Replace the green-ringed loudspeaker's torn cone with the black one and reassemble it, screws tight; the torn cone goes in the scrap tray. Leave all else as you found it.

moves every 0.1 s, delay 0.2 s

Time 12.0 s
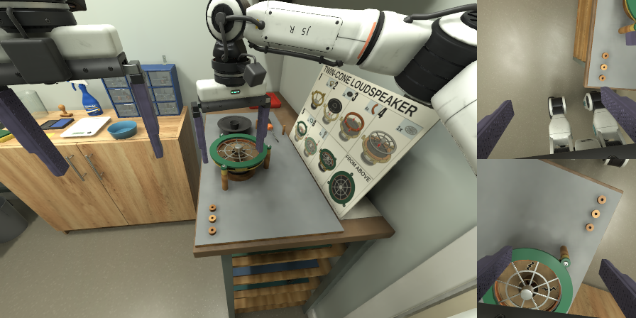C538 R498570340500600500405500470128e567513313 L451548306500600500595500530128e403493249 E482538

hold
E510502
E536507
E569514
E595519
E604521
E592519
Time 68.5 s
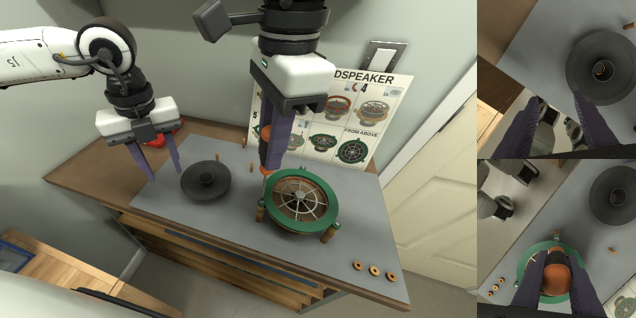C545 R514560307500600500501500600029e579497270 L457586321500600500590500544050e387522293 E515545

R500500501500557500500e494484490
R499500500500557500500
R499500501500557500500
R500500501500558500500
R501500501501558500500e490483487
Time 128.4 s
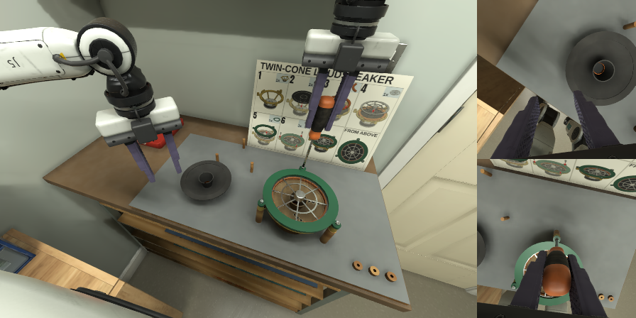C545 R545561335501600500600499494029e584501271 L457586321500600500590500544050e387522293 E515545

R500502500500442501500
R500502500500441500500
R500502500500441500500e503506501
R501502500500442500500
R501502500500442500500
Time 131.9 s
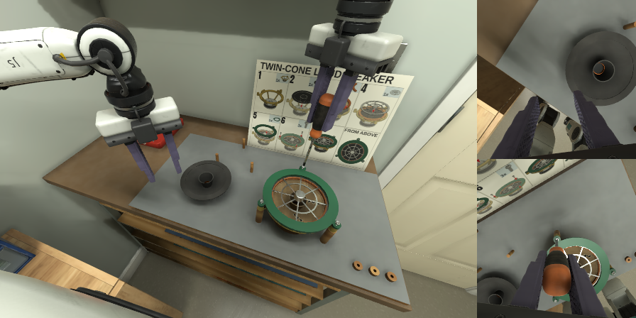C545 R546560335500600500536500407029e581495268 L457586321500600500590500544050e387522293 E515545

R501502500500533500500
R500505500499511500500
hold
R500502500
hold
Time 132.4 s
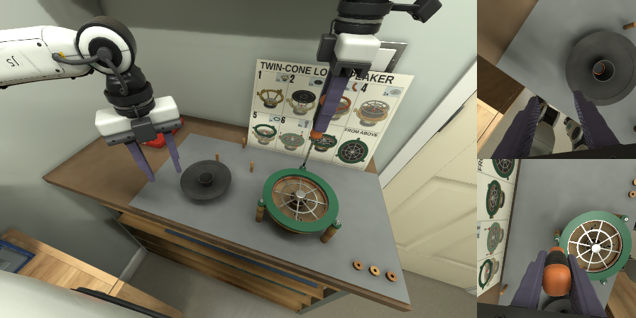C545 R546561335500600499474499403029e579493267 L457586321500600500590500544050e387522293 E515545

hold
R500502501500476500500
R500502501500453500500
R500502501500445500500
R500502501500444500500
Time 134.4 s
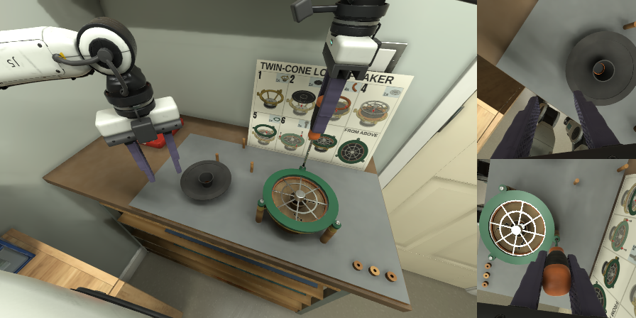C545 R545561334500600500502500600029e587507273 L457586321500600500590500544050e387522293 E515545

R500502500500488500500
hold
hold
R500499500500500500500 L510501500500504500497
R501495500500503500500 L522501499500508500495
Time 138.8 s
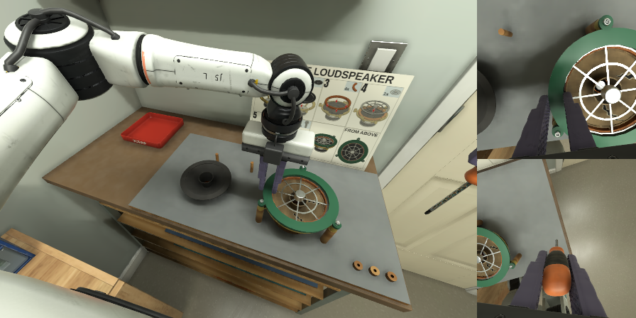C545 R592550293500600500572500431029e622499226 L519596318500600500594500467021e445520315 E515545

L500494500
hold
hold
hold
L500495500
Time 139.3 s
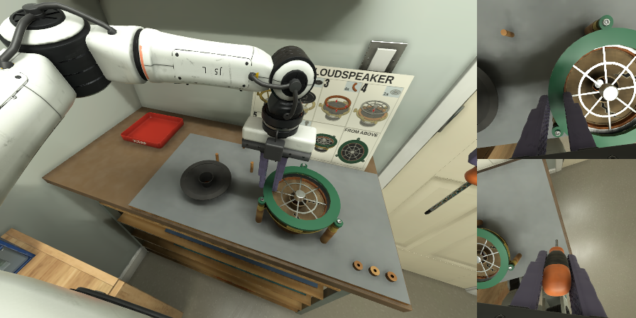C545 R592550293500600500572500431029e622499226 L519594318500600500594500467021e445519315 E515545

L499489501
L492484507500498500500
L482483513499496500500
L471486522499494499500
L462492530500493500500
L457498533500492500500e466499496
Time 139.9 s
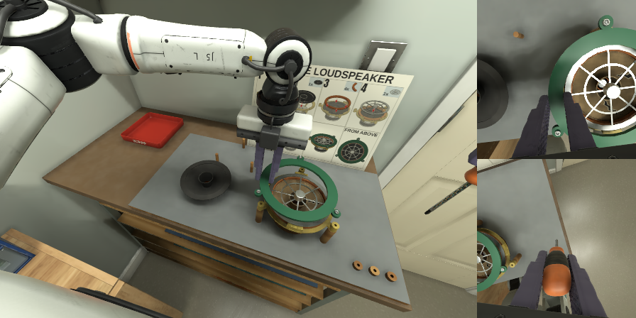C545 R592550293500600500572500431029e622499226 L514587322500600500596500471021e437517314 E515545

L456502534500491500500e467501495
L456504534501491500500
L456507533501491501500
L456509533500491501500
L457510534500492500500
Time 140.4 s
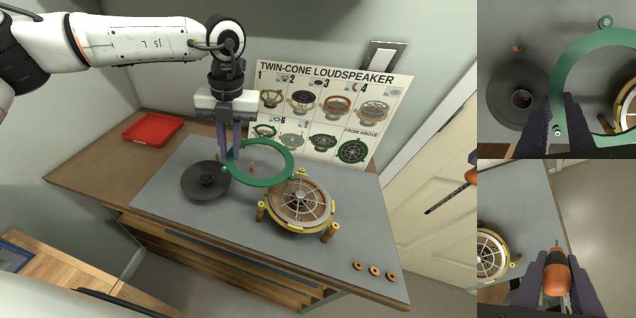C545 R592550293500600500572500431029e622499226 L491587340501600500599499486021e419519312 E515545

L457510534500492500500
L457511533501491500500
L457511533501491500500
L457512533500492501500e492506497
L457512533500492501500e497504499
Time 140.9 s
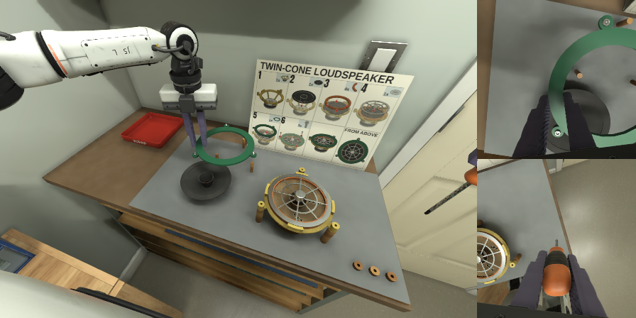C545 R592550293500600500572500431029e622499226 L467593359500600500600500503021e409525309 E515545

L460515531501492500500
L467522526501493500500
L475528521501495500500
L485531512
L494530505501499500500
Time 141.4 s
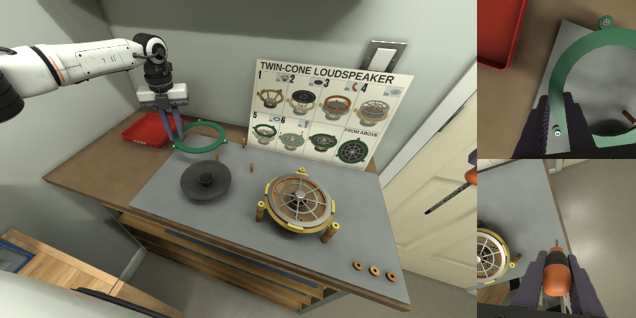C545 R592550293500600500572500431029e622499226 L445603375500600499598500517021e410531310 E515545

L498523502
L500516501
L501509500
L501504500
L500501500
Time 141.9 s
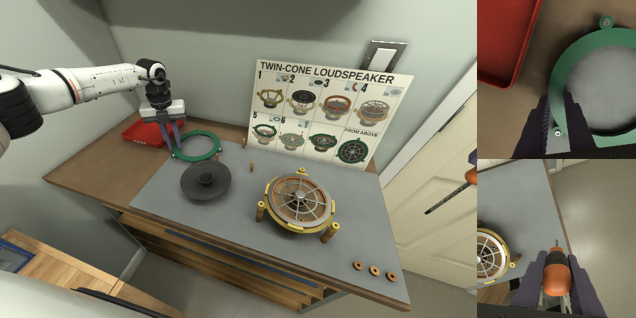C545 R592550293500600500572500431029e622499226 L443616378500600500598500519021e410536311 E515545

hold
hold
L500500499500500500513
hold
hold
hold
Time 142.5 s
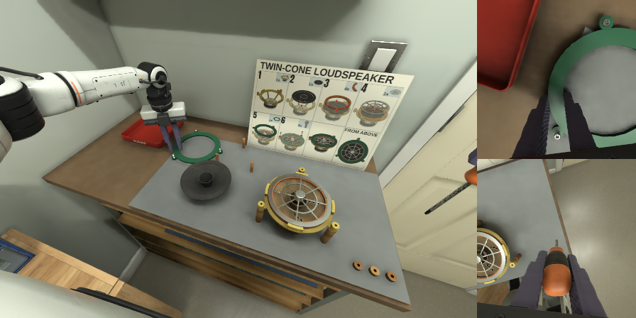C545 R592550293500600500572500431029e622499226 L443617378500600500598500519021e410536311 E515545

hold
hold
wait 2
L502495499
L505488497
L515482490500502500500
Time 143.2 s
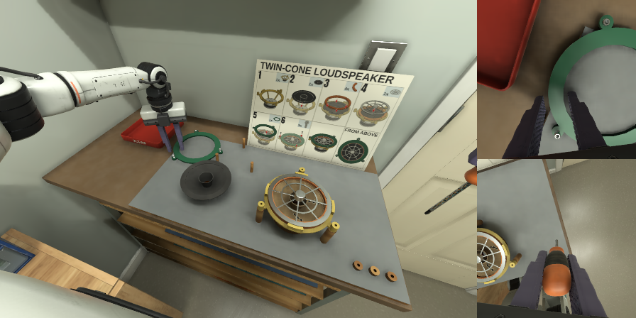C545 R592550293500600500572500431029e622499226 L443616377500600500598500519034e410536311 E515545

L526479482500504500500
L537480475500506500500
L545484470500507500503
L548486467499508500500e510487503
L548487467499508500500
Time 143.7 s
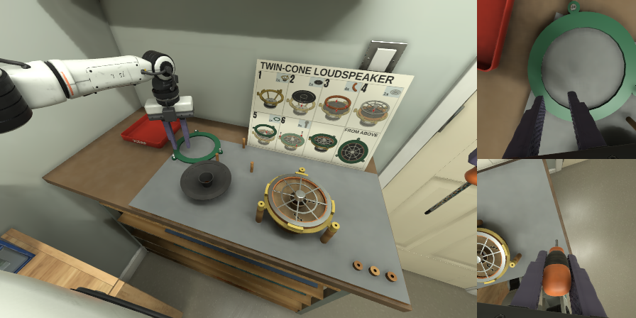C545 R592550293500600500572500431029e622499226 L456607368500600501599500512034e409530310 E515545

L548488467499507500500
L548489467499508500500
L548489467500508500500
L548489467500507499500
L548489467499507499500
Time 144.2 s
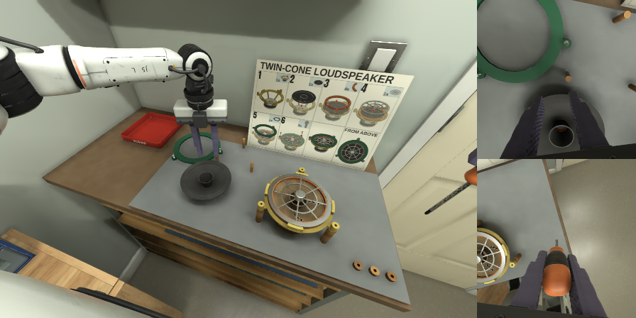C545 R592550293500600500572500431029e622499226 L483600350499600500600501497037e419525313 E515545

L548490467499508500500e535490505
L548490467500508500500
L548490467500508499503
L548490467499508499500
L548491467499507500500
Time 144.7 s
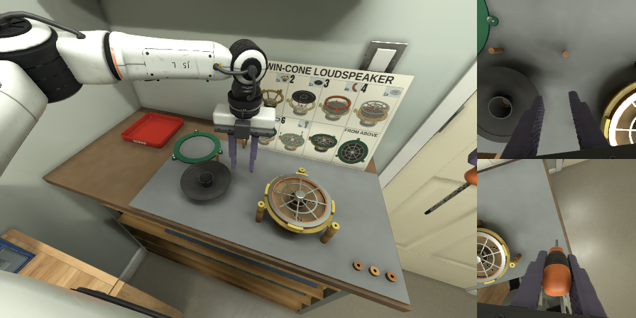C545 R592550293500600500572500431029e622499226 L509594331499600501598501483037e438521315 E515545

L548491468500507500500
L544492470500507499500
L533494477500506499500e530495492
L522496485
L511498493500501499500
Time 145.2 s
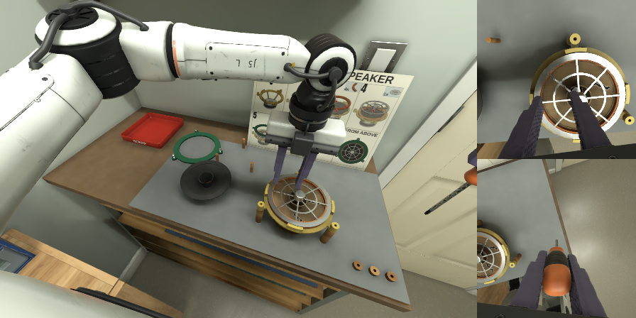C545 R592550293500600500572500431029e622499226 L534589314499600500595501469040e461518312 E515545

hold
hold
hold
L500504500
L500509500
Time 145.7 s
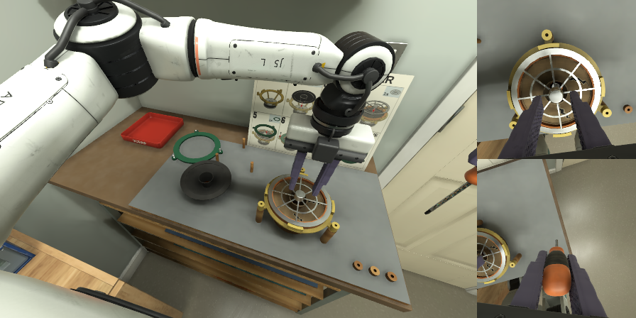C545 R592550293500600500572500431029e622499226 L538588311500600500595500468040e463518311 E515545

L499513501
L499516501
L500513500
L500508500
hold
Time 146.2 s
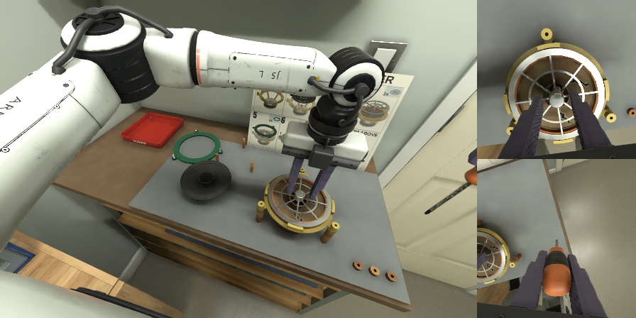C545 R592550293500600500572500431029e622499226 L538595311500600500595500468040e463521312 E515545

L500501500
L500500500500500500472
hold
hold
hold
hold
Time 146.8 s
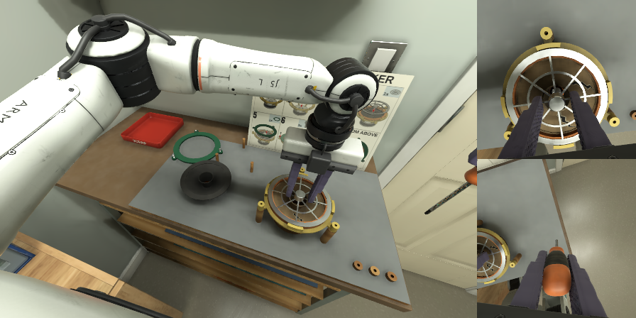C545 R592550293500600500572500431029e622499226 L538596311500600500595500468039e463521312 E515545

hold
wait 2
L500495500
L497490502
L489487510500498500500
L479487519500496500500
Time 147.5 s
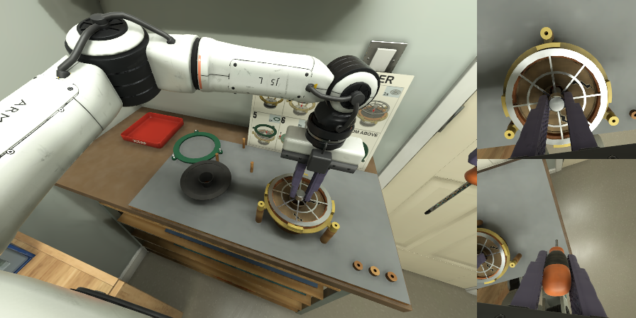C545 R592550293500600500572500431029e622499226 L537594312500600500595500468023e462520312 E515545

L468492530500494500500
L460499537500492500500
L456503539499491501500
L456503539500491501500e465501502
L456503540500492500500e467502501
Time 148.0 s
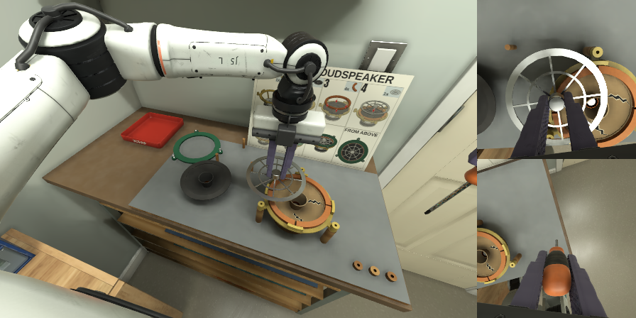C545 R592550293500600500572500431029e622499226 L520591328500600499598500480023e446520315 E515545

L456504540500492500500e470504500
L456506539501491501500
L457507539501491501500
L457508539500492500500
L457509539500492500500
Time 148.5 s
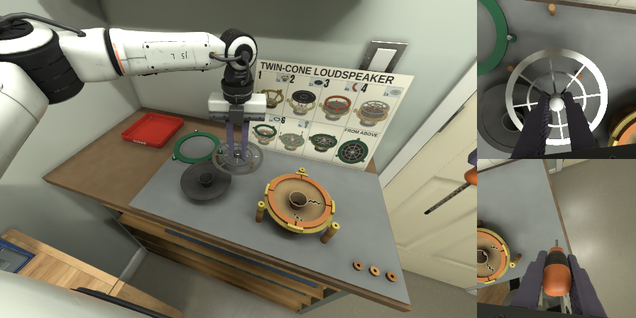C545 R592550293500600500572500431029e622499226 L496594350500600500600500496023e430523315 E515545

L457509539501491501500
L457509539501491501500
L459513537501492500500
L462517535501493500500
L469525529501494500500
